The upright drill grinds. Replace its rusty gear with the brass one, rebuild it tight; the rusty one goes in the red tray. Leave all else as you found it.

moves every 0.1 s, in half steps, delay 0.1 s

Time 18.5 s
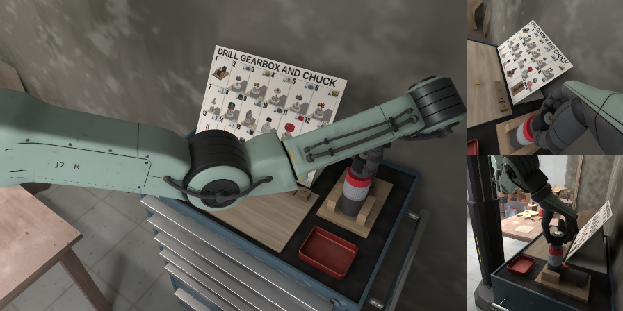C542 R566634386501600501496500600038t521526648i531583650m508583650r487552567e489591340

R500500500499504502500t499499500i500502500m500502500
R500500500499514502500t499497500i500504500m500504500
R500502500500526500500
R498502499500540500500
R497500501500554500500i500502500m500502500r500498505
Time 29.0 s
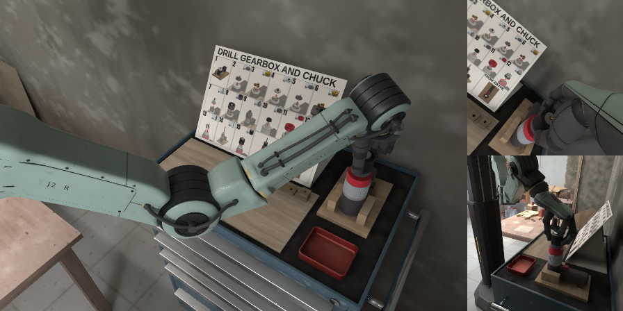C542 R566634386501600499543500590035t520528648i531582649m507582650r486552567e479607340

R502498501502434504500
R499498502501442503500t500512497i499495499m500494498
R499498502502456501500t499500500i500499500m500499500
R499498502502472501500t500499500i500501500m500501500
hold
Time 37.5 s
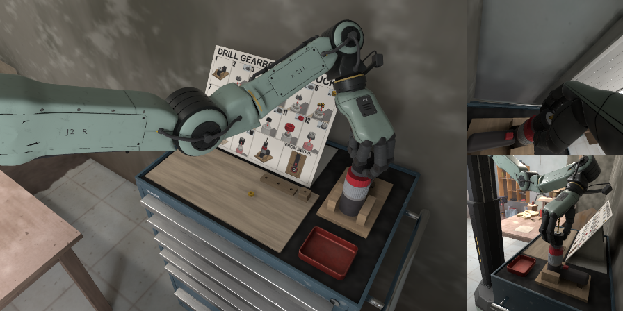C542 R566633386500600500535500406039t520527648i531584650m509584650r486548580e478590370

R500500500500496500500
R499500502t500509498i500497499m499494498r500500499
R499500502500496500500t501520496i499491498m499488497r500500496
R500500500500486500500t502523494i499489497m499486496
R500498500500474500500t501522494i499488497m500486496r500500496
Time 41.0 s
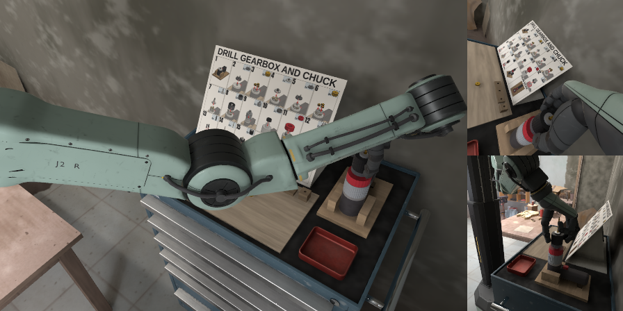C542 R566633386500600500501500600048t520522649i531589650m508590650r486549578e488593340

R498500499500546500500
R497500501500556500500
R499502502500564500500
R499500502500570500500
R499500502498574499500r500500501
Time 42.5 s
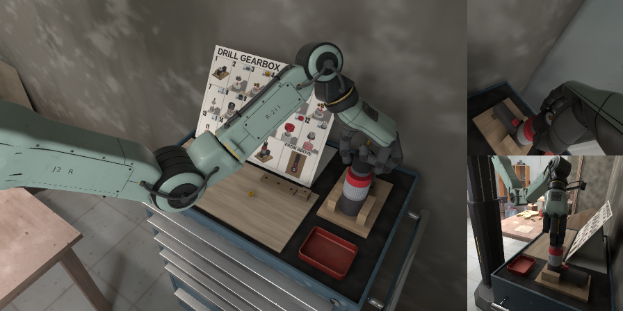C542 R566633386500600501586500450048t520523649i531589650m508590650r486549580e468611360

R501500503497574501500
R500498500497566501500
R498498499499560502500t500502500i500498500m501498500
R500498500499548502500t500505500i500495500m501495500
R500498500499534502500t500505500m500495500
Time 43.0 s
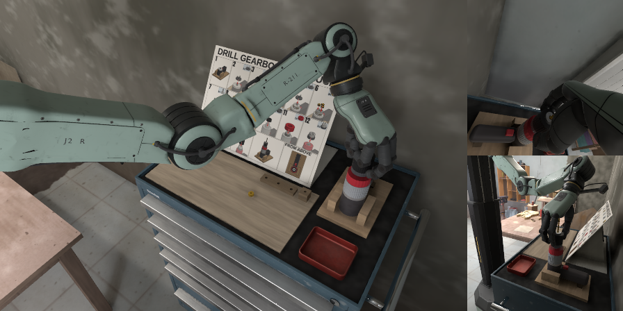C542 R566633386500600500542500409044t520525649i531587650m508588650r486549580e477593369

Rt500505500i500495500m500494500
Rt500504500i500496500m500495500
Rt500501500i500499500m500499500
R500500500500498500500t501514497i499494499m500494498r500500498
Rt502526492i498489497m499488495r500500496
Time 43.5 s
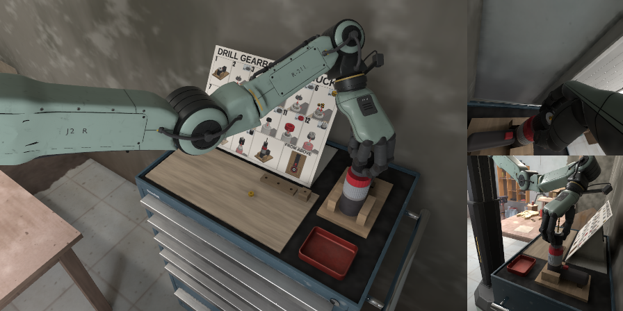C542 R566633386499600500536500407036t520528649i531583650m508584650r486549580e478590370

R499500502500494500500t502529491i498487496m499487494
R500498500500482500500t502527492i498486496m499486495r500500496
R498498499500468500500t502524493m500487496r500500497
R498498499501454498500i499487497r500500497
R500498500500442500500r500501497
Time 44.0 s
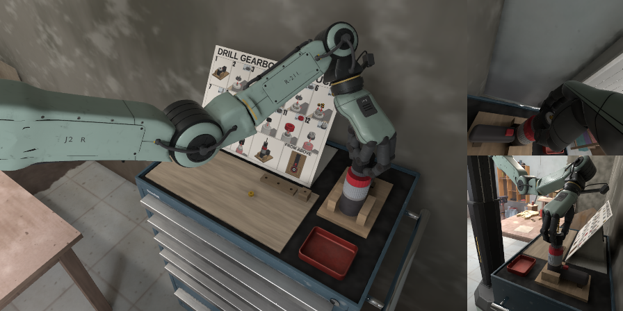C542 R566633386500600500557500418034t520530648i531583650m508583650r486549574e474599367

R500498500500432500500t501522494i499488497m500488496r500501497
R500498500501426498500t501521494m500489496r500501497
R500498500501422498500t501520495i499490498r500501497
R500498500500420500500m500490497r500501497
R500500500500422500500t500520495
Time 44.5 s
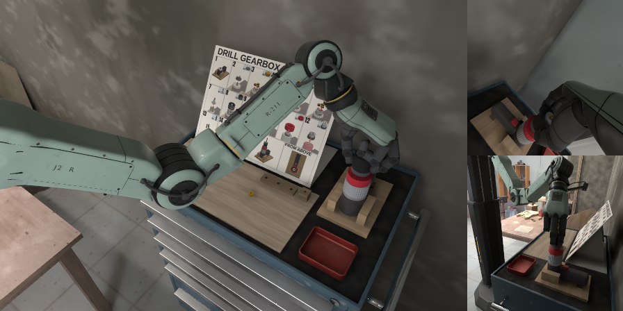C542 R566633386500600499597500475034t520530648i531582650m508583650r486550569e466615356

R502500501502422501500t500519495i498491498r500501498
R502500501502420501500t500518496m500491497
R502500501502420501500
R500500500502422501500t501518496i499492498
R500500500503422502500t501518496m500492497
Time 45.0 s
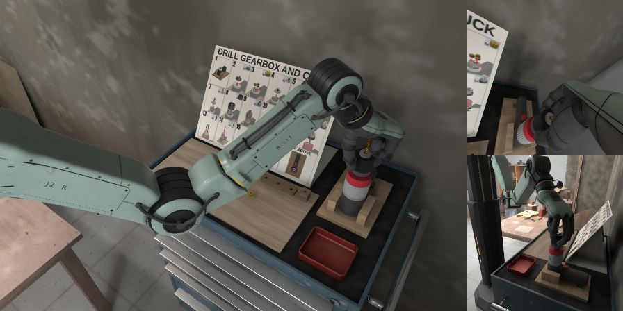C542 R566633386501600498588500548034t520529649i531582650m508582650r486551567e469616345

R502500501503420502500t501517496
R502500501502420501500
R502500501502422501500
R502500501501428503500
R502500501501434503500
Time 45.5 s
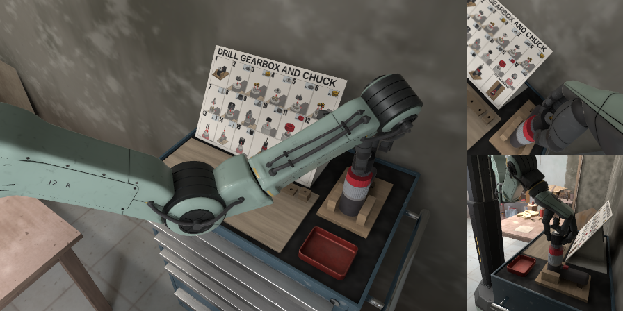C542 R566633386501600499532500595034t520529649i531582650m508582650r486551567e481604340

R499498502501440503500t500519495
R499498502501454503500
R499498502502470501500
R499494502
R499492502501498503500
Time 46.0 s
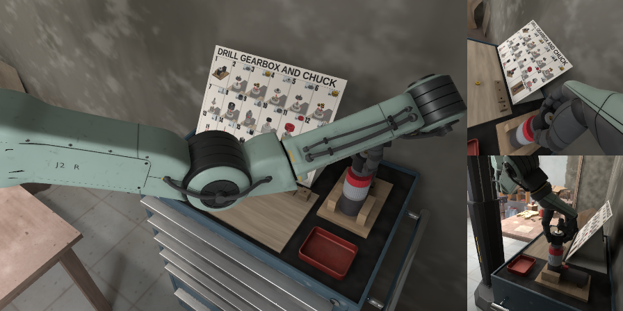C542 R566633386501600500496500600034t520529649i531582650m508582650r486551567e489591340

R499492502t499520495m500492497
R499494502499500502500i499491498
R498496499m500491497
Rt502519495
hold
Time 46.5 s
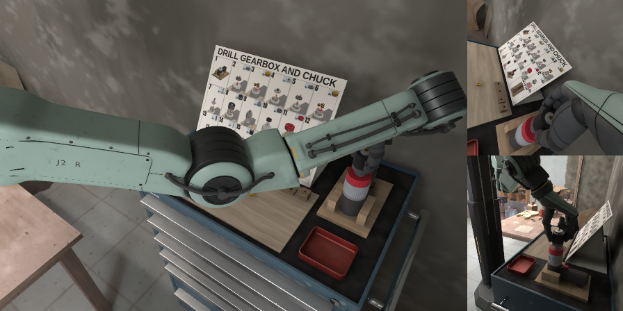C542 R566632386500600500496500600034t519529648i531582650m508583650r486551567e489590340

hold
hold
hold
hold
hold
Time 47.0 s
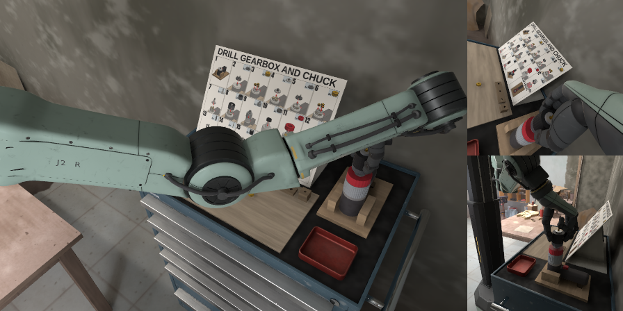C542 R566632386500600500496500600034t519529648i531582650m508583650r486551567e489590340

R497486501500504500500
R491476504500508500500
R475484511500514500500
R457496516499518502500
R445506521499520502500
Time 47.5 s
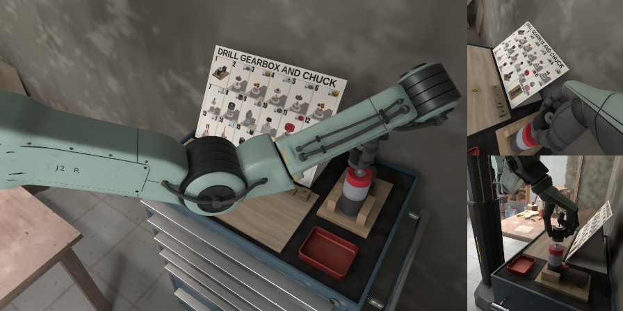C542 R561629388500600500506500600034t519529648i531582650m508583650r486551567e484598341

R437514527500522500500
R430522528500522500500
R421526530500524500500
R414530534499526502500
R407532538499528502500
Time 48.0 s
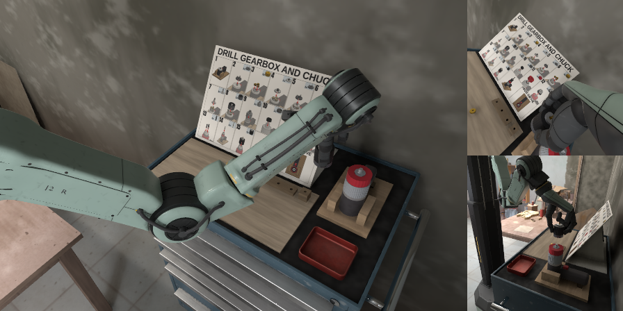C542 R541635396500600500529500596034t519529648i531582650m508583650r486551567e465620344

R405532538500530500500
R402534539502530501500
R402534539501530503500
R403532537499530502500
R403532537500530500500t503519496
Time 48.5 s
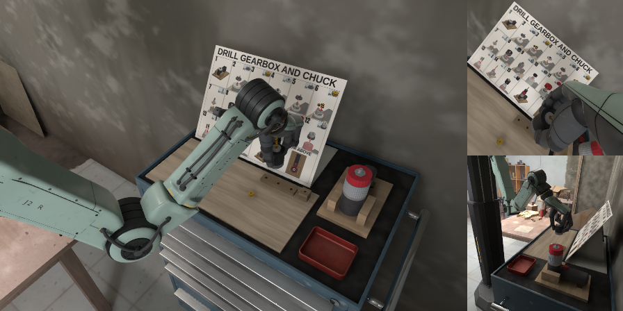C542 R514645406500600500556500583034t519529648i531582650m508583650r486551567e439636345

R402534539500530500500
R402534539499530502500
R403532537500530500500
R403532537500530500500
R405532538500530500500t501517496i498491498m499492498
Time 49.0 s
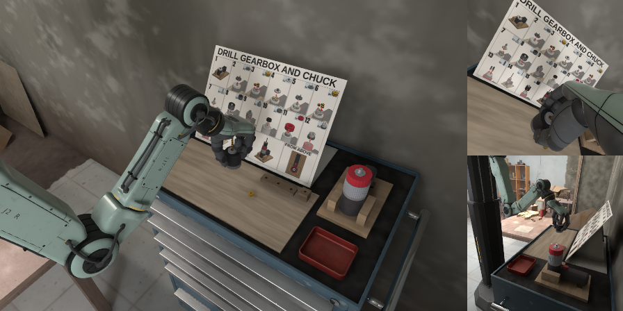C542 R487654417500600500578500563034t521530649i531582650m508583650r486551567e417644342

R404534540499530502500
R405534538501528503500t501516496i498492498
R411532535501528503500i499492498
R436534525500524500500t500515496
R467540513500518500500
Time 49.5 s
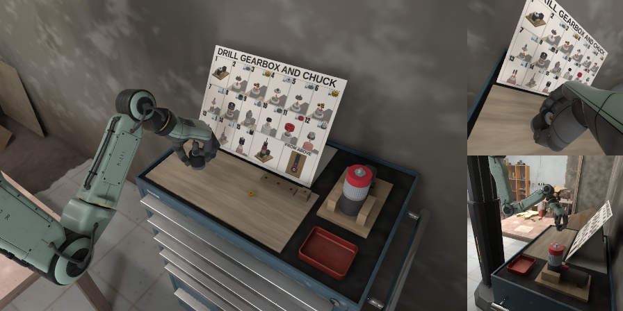C542 R463664426501600500592500540034t521529649i531583650m508583650r486551567e406646340

R488534504501510503500
R499520502501504503500
R503510499500502500500t500507499i499496499m500497499
Rt501500500i500501500m500500501
R498500499t500499500m500501500
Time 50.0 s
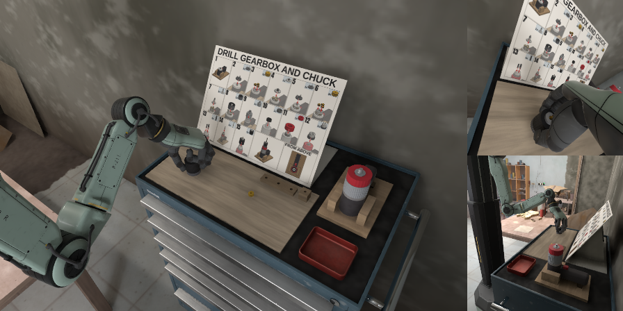C542 R462670427500600500594500535036t520528649i531583650m508583650r486551567e405646339

Ri500501500m500501500
Rt500499500m500501499
Rt500499500i500501500m500501500
Rt500495500i500505500m500506500r500499501
Rt500492500i500510500m500510500r500498506
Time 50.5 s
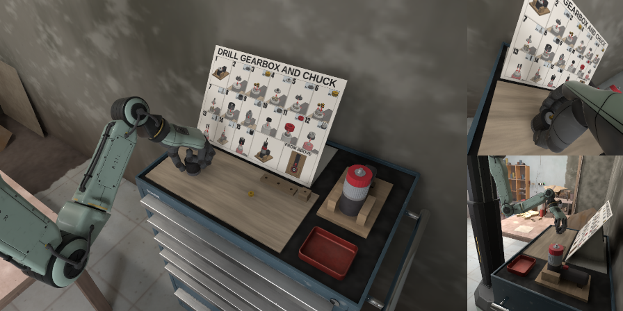C542 R461670427500600500594500535041t520526649i531586650m508586650r486551567e405646339

Rt499491500i500510500m500510500r500499507
Ri500506500m501505500r500500508
Ri500501500r500499506
Rr500498505
hold
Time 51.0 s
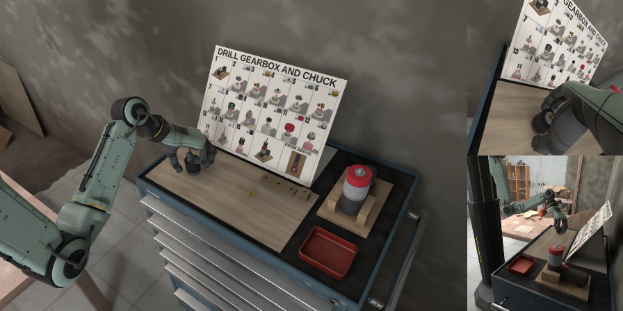C542 R461670427500600500594500535058t519517649i531595650m508595650r486549578e405646339

Rr500500502
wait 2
R500488500500502500500
R500472500500504500500
R500448500500504500500
R500428500500506500500
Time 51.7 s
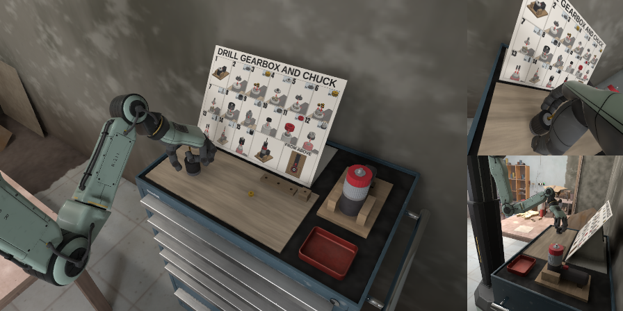C542 R461665427500600500594500533059t519517649i531594650m509595650r486549580e406645341

R503410499500510500500
R511402497499514502500t500499500i500502500m500501500
R539420486497520501500t500495500i500505500m500505500
R569448474497528501500
R592472464499534502500
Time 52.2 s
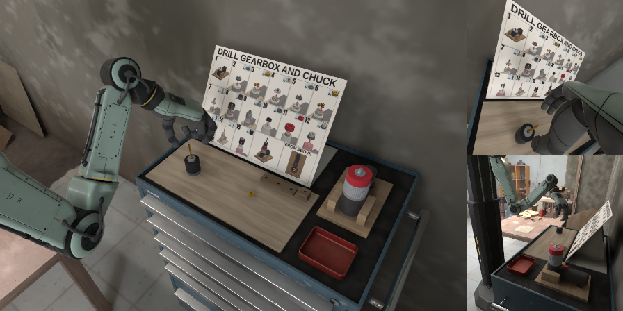C542 R467643425500600500598500519064t519515649i531597650m509598650r486549580e414641355

R601484460500536500500t500499500
R602488459498536499500
R599488459498536499500
R601488460499536497500
R604488460499536497500
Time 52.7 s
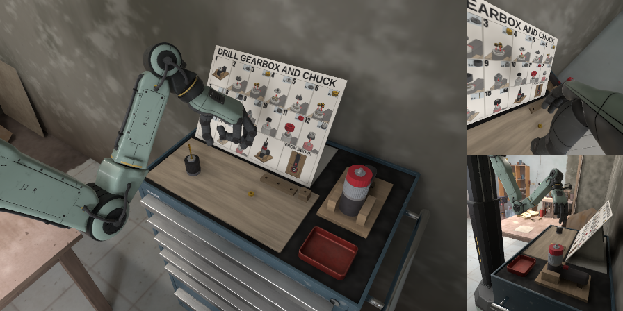C542 R495639414499600500599501485068t519513649i531599650m509600650r486549580e428636361

R602490459499536497500
R601490460499536497500
R601488460499536497500
R601488460499536497500
R601488460499534497500
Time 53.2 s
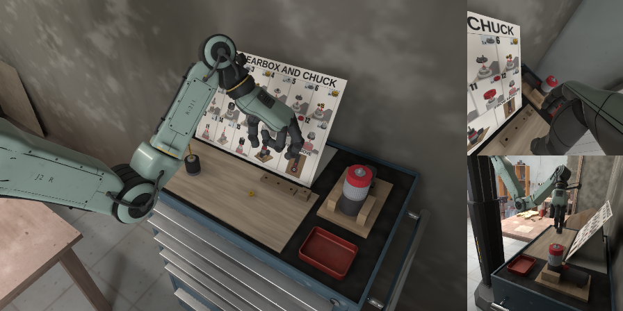C542 R523636403499600500588501452068t519513649i531599650m509600650r486549580e445626365

R604488460499536497500
R602488459499536497500
R599490459498534499500
R594490464499532497500
R587492468501532498500
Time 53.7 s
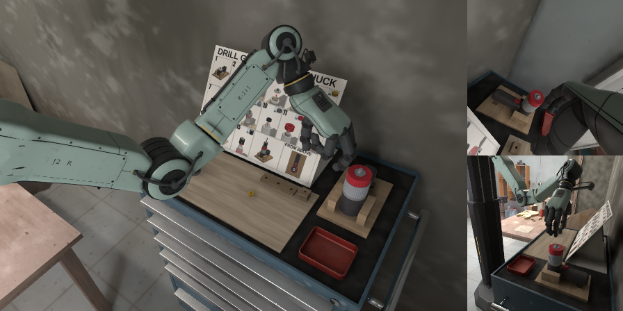C542 R551633391499600499567500426068t519513649i531599650m509600650r486549580e465609367

R569510474501530498500
R548534482499526497500
R532552489499526497500
R516560496499524497500
R504568500499520497500t500502500i500499500m500498500
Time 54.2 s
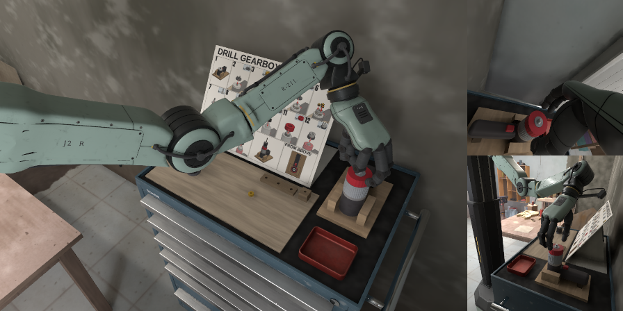C542 R566640386499600500544500410068t519513649i531599650m509600650r486549580e476595368

R499556502501516498500t500505500i500495500m500495500
R499534502501510498500t501508500i499496500m500496499r500500499
R500514500t500501500i500499500m500499500r500499500
R500504500t500501500i500498500m500498500
Rt500510499i500494499m500494499r500500499
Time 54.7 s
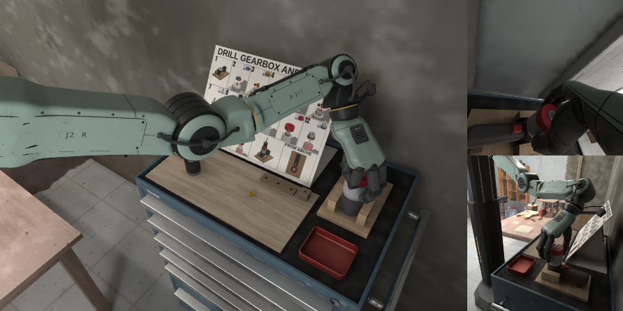C542 R566651386500600500535500406059t520518649i531596650m509596650r486548579e477593369

Rt499500500i500499500m500499500r500501500
Rt500499500i500499500m500499500
R500500500i500498500m500498500r500500501
Ri500495500m500495500
Rm500495500
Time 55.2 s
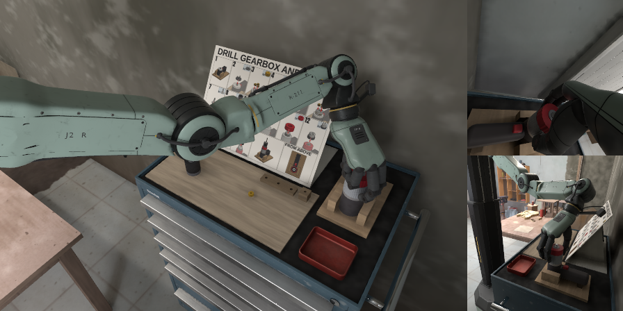C542 R566651386500600500535500406054t519518649i531591650m508592650r486549580e477593369

Ri500501500m500495500
Rt501511499i499496500m499496499r500500499
Rt502525496i499489498m499490497r500500496
Rt503536491i499483497m499484495
Ri499483496m500484494r500500496
Rt503535491i498481496m500481494r500500497
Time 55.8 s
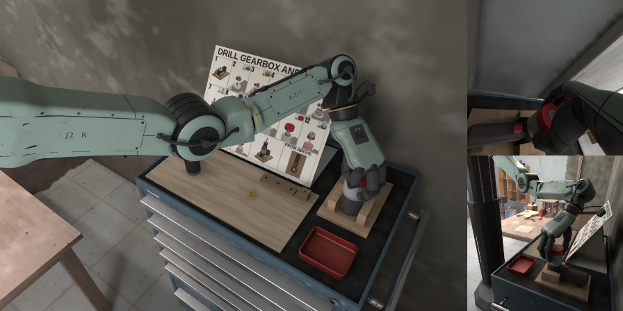C542 R566651386500600500535500406047t520523648i531589650m508589650r486549576e477593369

Rr500500497
R500498500500498500500t502534491r500501497
Rt502532492i498483497m499483495r500501497
R500498500500496500500t502530493i498484497m499485496r500501497
R500500500500494500500t502528493i498485497r500501497
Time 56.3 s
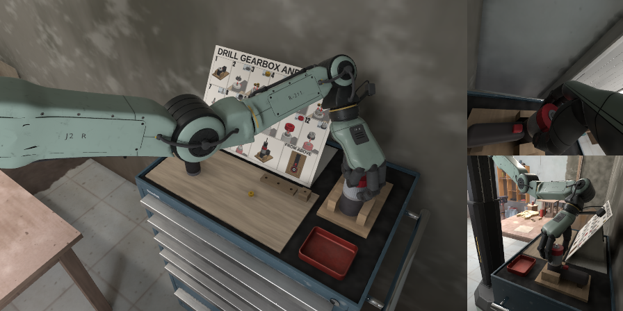C542 R566651386500600500537500407047t520522649i531589650m507588650r486550571e477594369

R500500500500486500500t501527494i499486497m500486496r500501497
R499500502500472500500t501526494m501487496
R501500503500458500500t499525494i499487497m501488496r500501498
R501500503500446500500t496524494r500501499
R502500504501440498500t495525494i499486497
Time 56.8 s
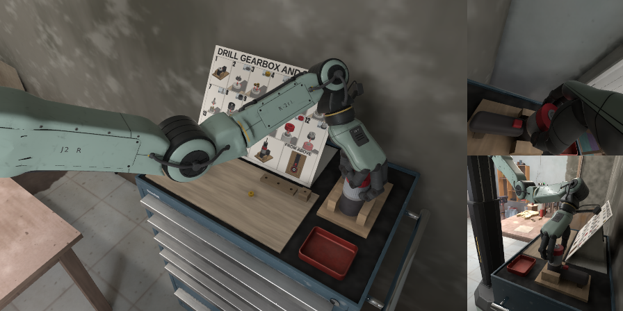C542 R566651385499600500562500422047t524522649i531589650m508587650r486551567e470606364

R502500504501432498500t495528494i499485497m500487496
R501500503500426500500t497530493i499484497m500486496
R500500500500424500500t501530493m500484495
R498500499502424501500t503529493i498485497
R498500499502426501500t503528493i498486497m500485495
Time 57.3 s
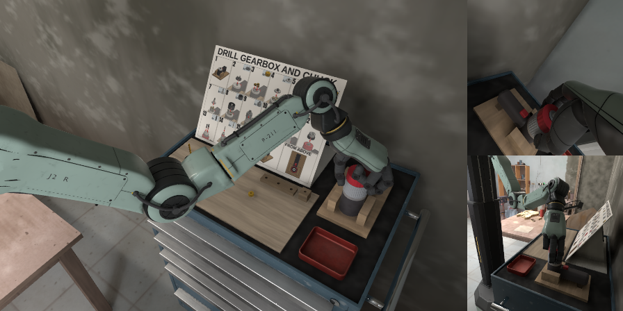C542 R566651386500600499598500479047t517522648i531588650m508588650r486551567e462620353

R498500499503428499500t503527494i498487497m500486496
R498500499503428499500
R498500499502428501500
R500500500501430503500
R500500500502430501500
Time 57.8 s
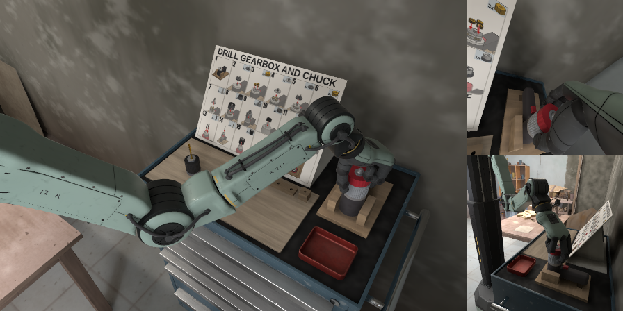C542 R566651386500600499589500546047t518522649i531588650m508588650r486551567e464621344

R498500499502428501500
R498500499501428503500
R500500500501428503500
R498500499502430501500
R498500499502438501500t503527494
